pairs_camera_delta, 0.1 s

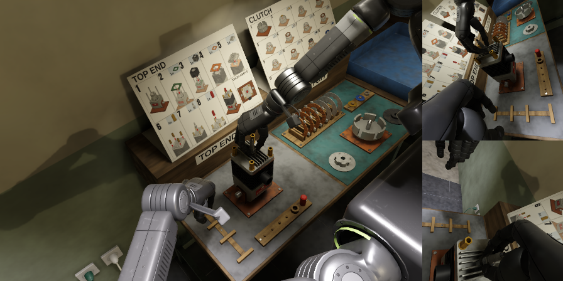R 119 20 937, 10 69 72, -99 11 3, 13, tips 15 32 124, 23 59 125, 6 61 126, -10 43 56, -22 42 51. L -11 177 796, 10 68 72, -37 70 -61, 13, tips 15 -27 124, 15 -67 125, 7 -44 74, -10 -40 66, -22 -39 59. Base. Camera 1787, -10 -69 -72

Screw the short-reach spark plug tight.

R: position x=-1 y=-1 z=+0 rotation rx=+1.1 ry=+5.1 rz=+4.7 grip=-13 thumb thumb_x=+3 thumb_y=+28 thumb_z=-11 index index_x=-2 index_y=-11 index_z=-4 middle middle_x=-1 middle_y=-15 middle_z=-7 ring ring_x=+0 ring_y=+0 ring_z=+0 little little_x=+0 little_y=+0 little_z=+0 | L: position x=-1 y=+1 z=+0 grip=-1 thumb thumb_x=+0 thumb_y=+0 thumb_z=+0 index index_x=+0 index_y=+0 index_z=+0 middle middle_x=-1 middle_y=+0 middle_z=+0 ring ring_x=+0 ring_y=+0 ring_z=+0 little little_x=+0 little_y=+0 little_z=-1 | base forward=+0 left=+0 turn_left=+0.0
